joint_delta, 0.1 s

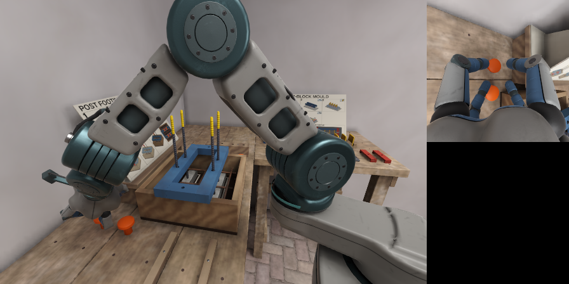R joints 10 -46 35 109 37 7 133, 718 89 120, 65 -26 -71, -36 -93 1, 56, tips 0 -37 158, 37 0 158, 0 37 158, -37 0 158. Torso joints 596. Base. Camera 235 330 470, 41 -83 -37, -90 -43 -3

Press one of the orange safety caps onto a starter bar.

R491531551448504505504501t500501500i499500500m500500500r500500500 B500500500
